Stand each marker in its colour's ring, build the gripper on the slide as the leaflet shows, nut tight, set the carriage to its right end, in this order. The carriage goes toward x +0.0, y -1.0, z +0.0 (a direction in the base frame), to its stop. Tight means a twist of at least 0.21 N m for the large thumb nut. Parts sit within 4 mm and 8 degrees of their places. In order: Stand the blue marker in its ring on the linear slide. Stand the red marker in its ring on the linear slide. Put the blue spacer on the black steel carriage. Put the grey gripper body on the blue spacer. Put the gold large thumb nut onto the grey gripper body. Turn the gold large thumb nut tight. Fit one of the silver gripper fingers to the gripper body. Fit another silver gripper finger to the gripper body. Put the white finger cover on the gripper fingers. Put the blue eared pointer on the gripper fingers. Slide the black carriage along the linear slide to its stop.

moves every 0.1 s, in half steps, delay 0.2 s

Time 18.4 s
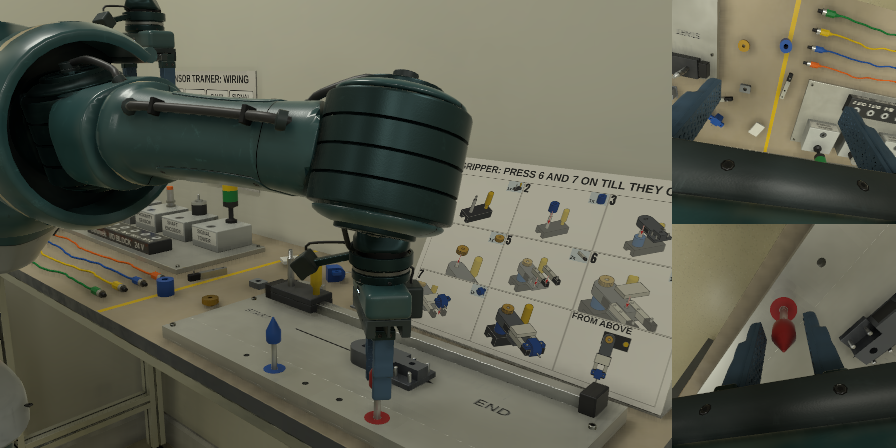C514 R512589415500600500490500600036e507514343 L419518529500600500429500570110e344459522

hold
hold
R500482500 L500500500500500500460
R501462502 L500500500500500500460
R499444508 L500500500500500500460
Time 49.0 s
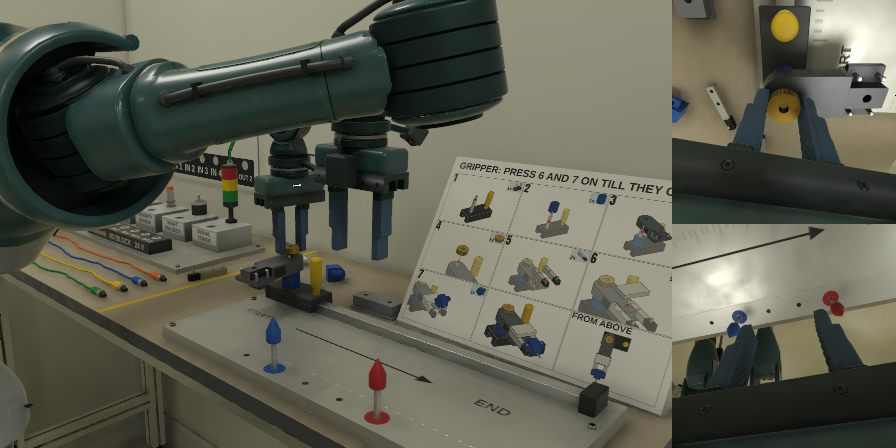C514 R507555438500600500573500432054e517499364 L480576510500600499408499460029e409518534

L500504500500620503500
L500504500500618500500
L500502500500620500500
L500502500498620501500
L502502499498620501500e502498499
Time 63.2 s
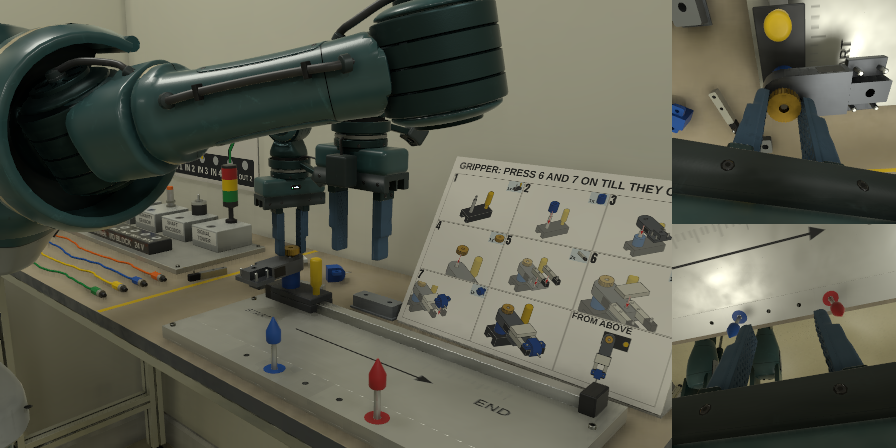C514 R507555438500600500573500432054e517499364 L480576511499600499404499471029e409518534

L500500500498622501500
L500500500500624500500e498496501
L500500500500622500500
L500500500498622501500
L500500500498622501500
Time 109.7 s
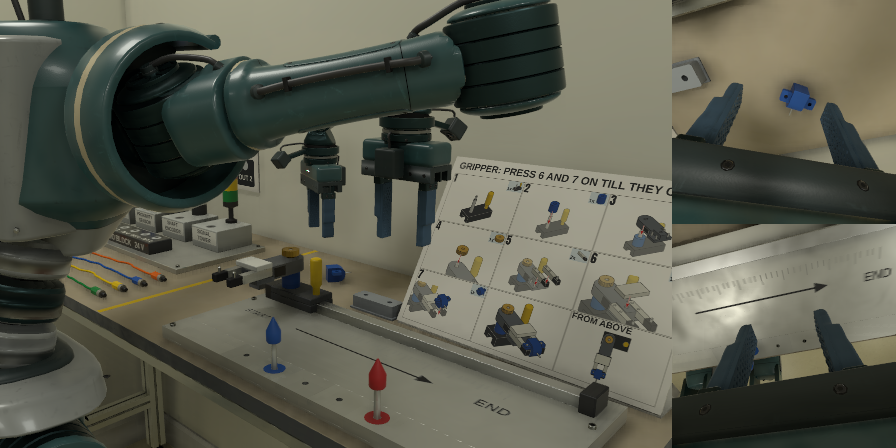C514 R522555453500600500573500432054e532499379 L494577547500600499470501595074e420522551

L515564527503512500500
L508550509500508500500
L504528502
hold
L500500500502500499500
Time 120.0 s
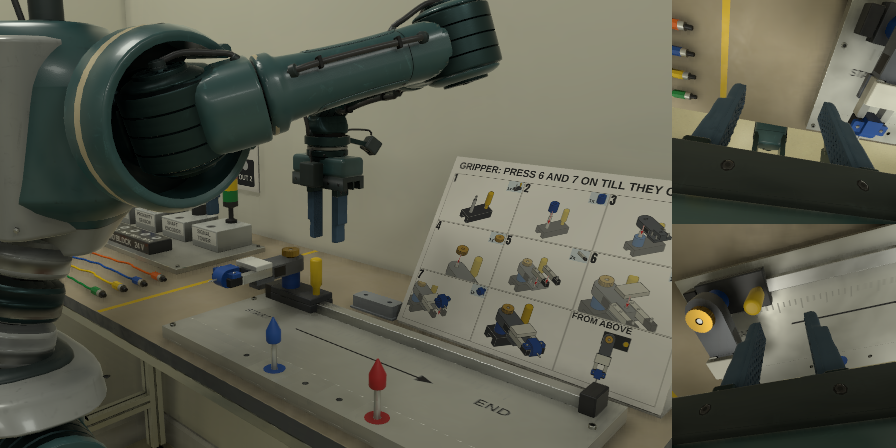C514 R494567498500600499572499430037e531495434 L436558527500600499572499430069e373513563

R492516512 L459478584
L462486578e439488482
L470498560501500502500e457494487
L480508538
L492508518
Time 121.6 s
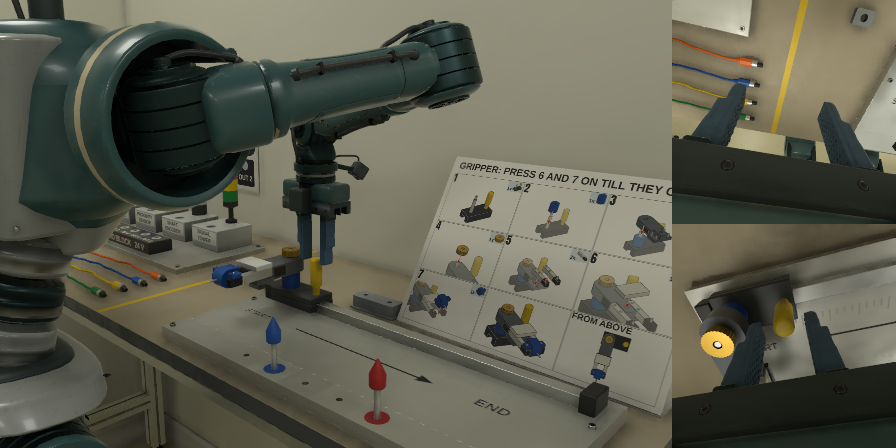C514 R492578500500600500572500430037e529501439 L426555548500600500572500430069e353512559

hold
hold
hold
R500500500500500500479
hold
hold
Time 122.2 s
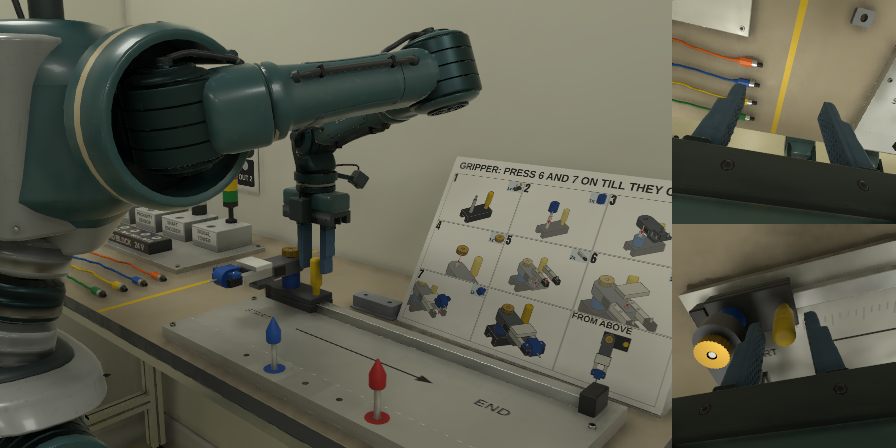C514 R492580500500600500572500430033e529502440 L426555548500600500572500430069e353512559

hold
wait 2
R508500493500500500496
R521500479e510492475
R542500460
R559500443
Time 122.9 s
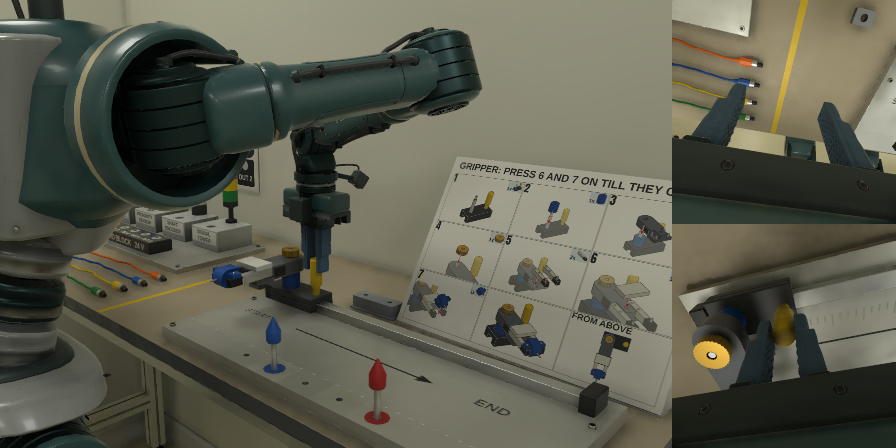C514 R493580500500600500572500430019e530501438 L426555548500600500572500430069e353512559

R567498437
R570498434
R570498434
R568498435
R568498435e507498420
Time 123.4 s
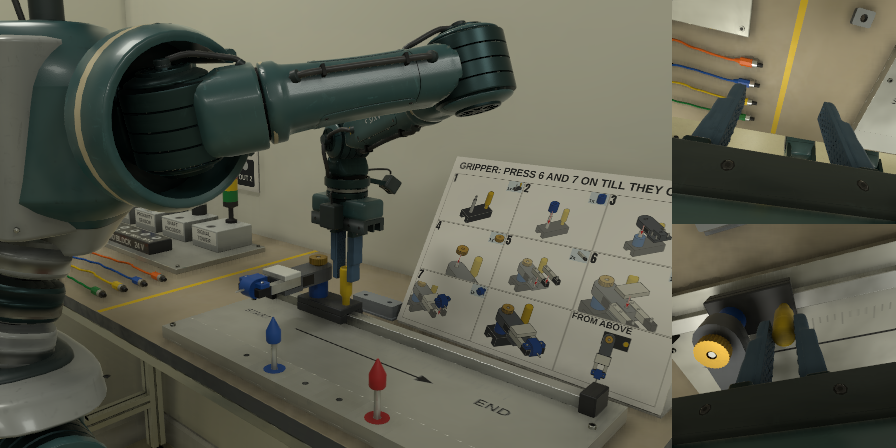C514 R508580485500600500572500431019e537501417 L426555548500600500572500430069e353512559

R568498435e503498418
R568498435e499500419
R567498437
R567498437
R568498438
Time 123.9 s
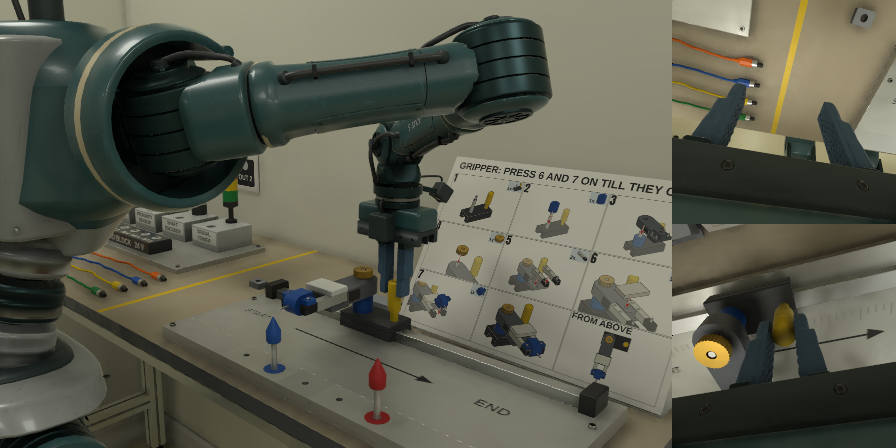C514 R525580468500600500572500431019e537502396 L426555548500600500572500430069e353512559

R570498437
R568498438
R570498437
R568498438
R568498438
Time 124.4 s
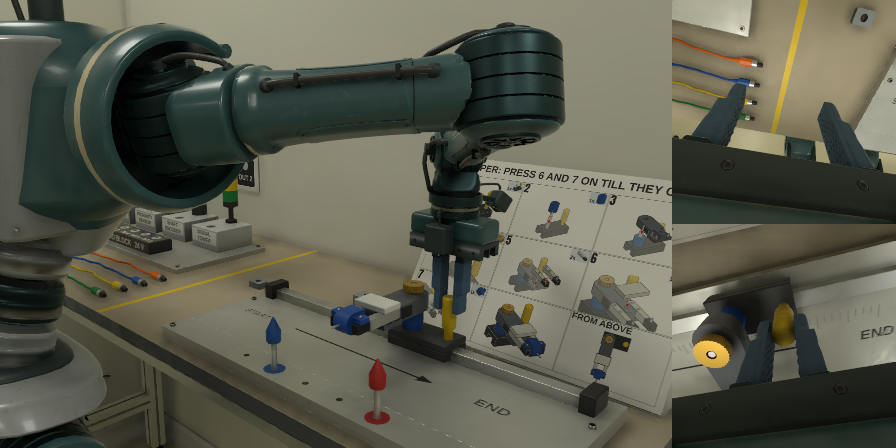C514 R543580451500600500572500431019e533506378 L426555548500600500572500430069e353512559

R568498438e483504462
R566498442
R559498449
R550498457
R541498465
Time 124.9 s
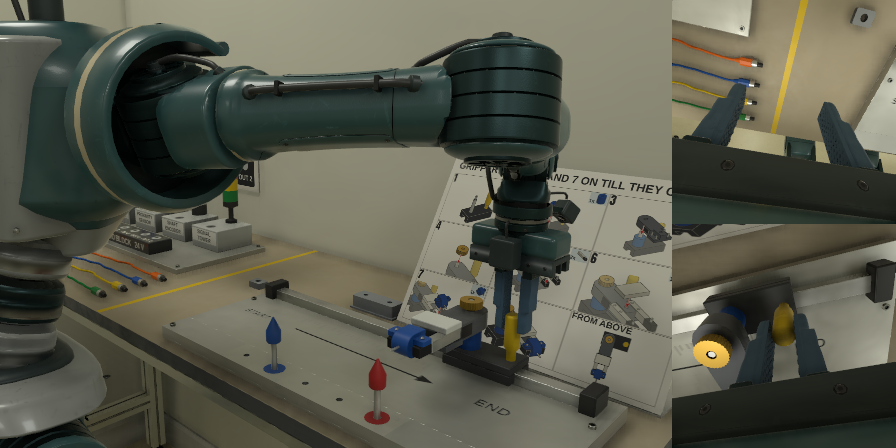C514 R559580435499600500572500431019e529508368 L426555548500600500572500430069e353512559

R536498471
R533498474
R524498482
R512498492
hold
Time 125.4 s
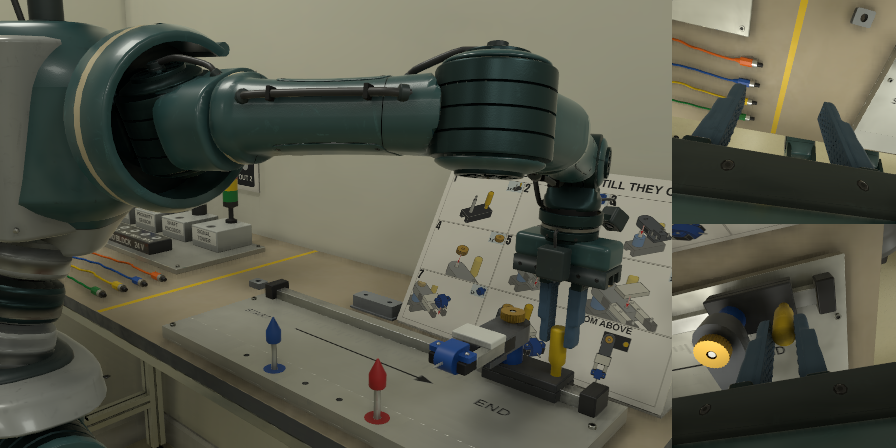C514 R569580426499600500572500431019e528509366 L426555548500600500572500430069e353512559

R503498503
hold
R504498502
R509498498
R513498494
R513498494
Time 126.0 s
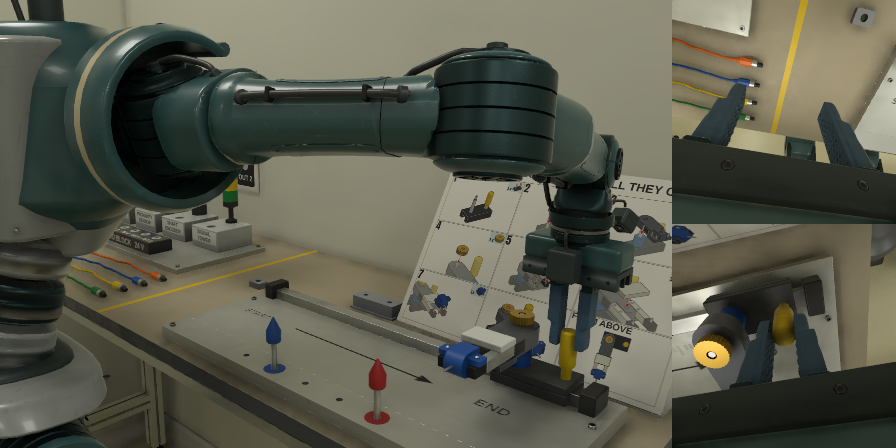C514 R570580425500600500572500430019e527509366 L426555548500600500572500430069e353512559

R510498496
hold
R506498500
hold
hold
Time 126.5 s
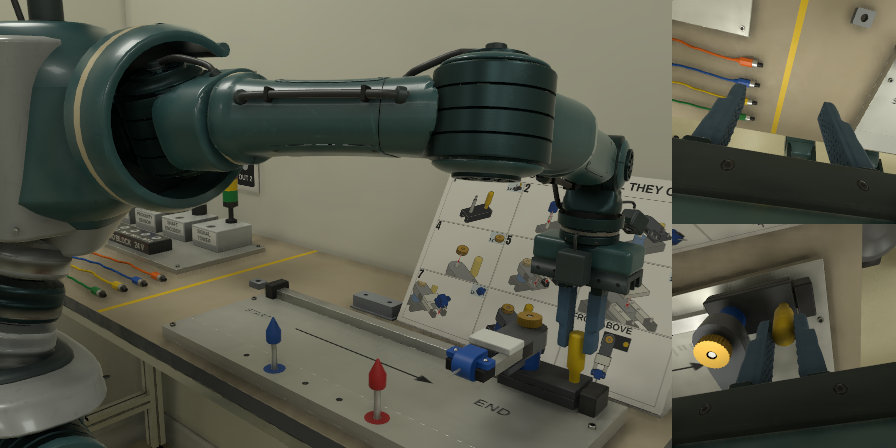C514 R571580423499600500572500430019e527510365 L426555548500600500572500430069e353512559

R506498500502500499522
hold
hold
hold
hold
hold
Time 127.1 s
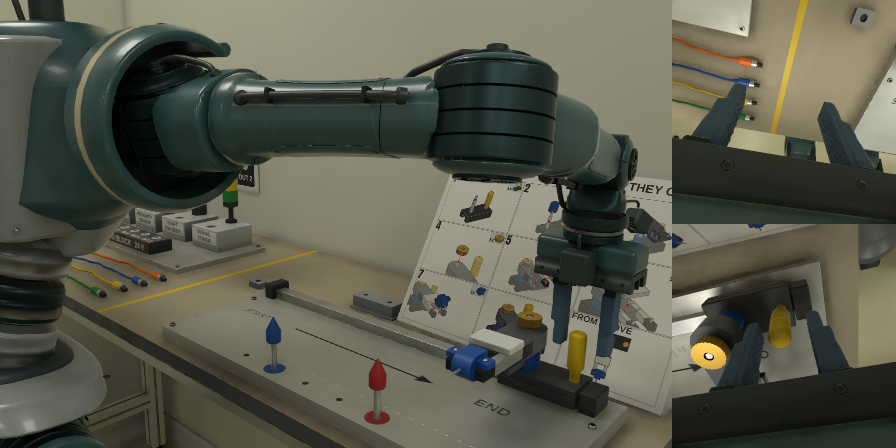C514 R572580423500600500572500430041e527510365 L426555548500600500572500430069e353512559

R498492501
R498472501
R500452500
R500438500
R493432492
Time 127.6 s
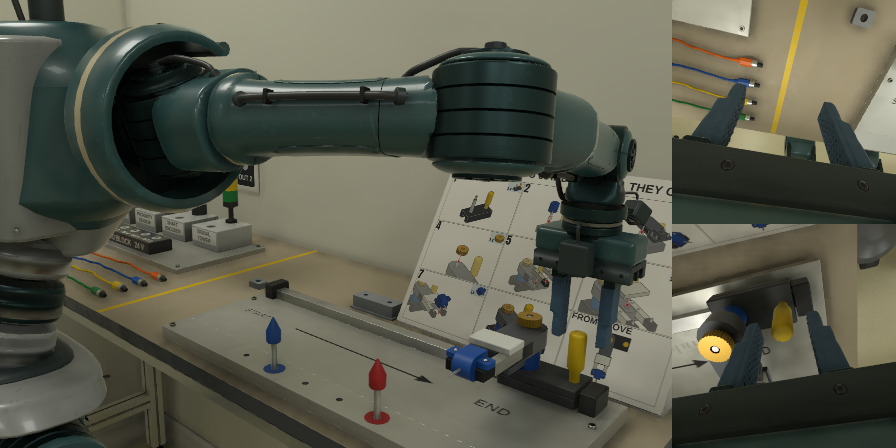C514 R572574423500600500572500430041e527509364 L426555548500600500572500430069e353512559

R483430483
R476440476
R476458476
R484476482
R493488492
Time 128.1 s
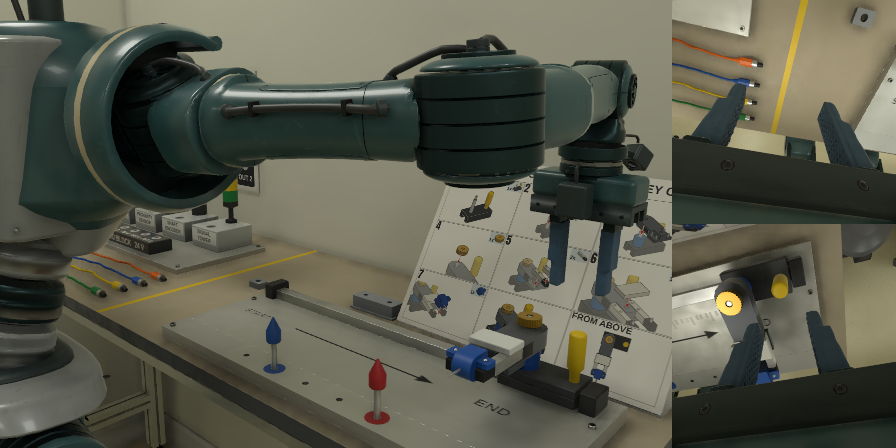C514 R568559419500600501572500430041e523510359 L426555548500600500572500430069e353512559

hold
hold
R500502500
hold
hold
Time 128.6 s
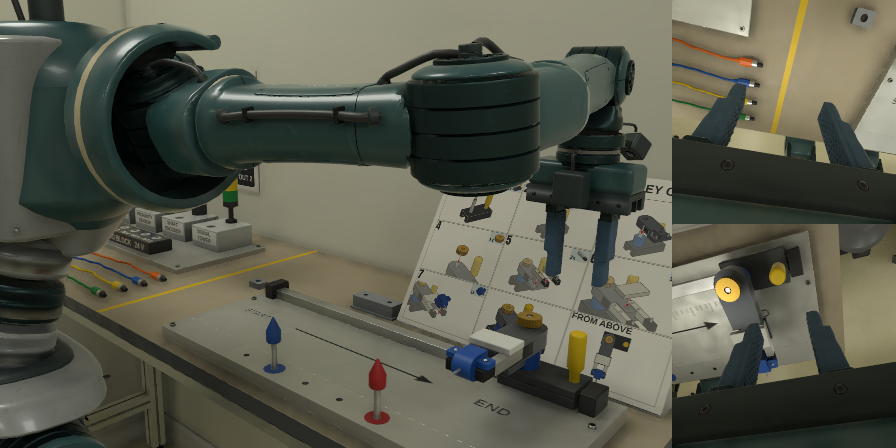C514 R567557418500600500572500430041e522510358 L426555548500600500572500430069e353512559

hold
hold
hold
hold
hold
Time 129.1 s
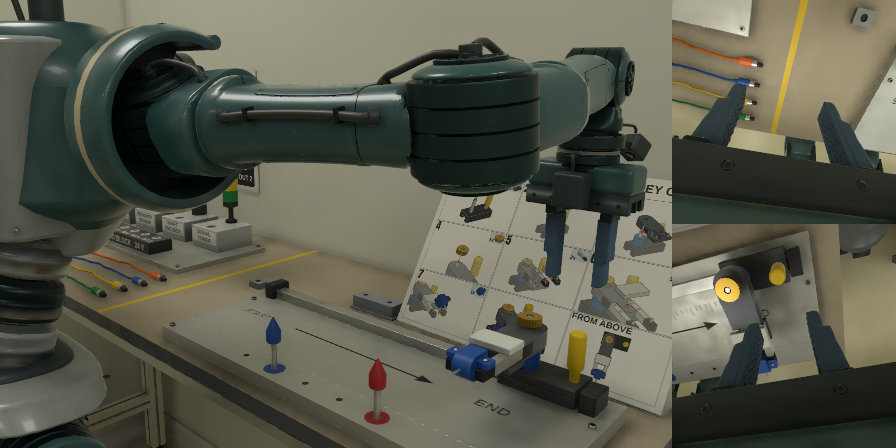C514 R567557418500600500572500430041e522510358 L426555548500600500572500430069e353512559

done
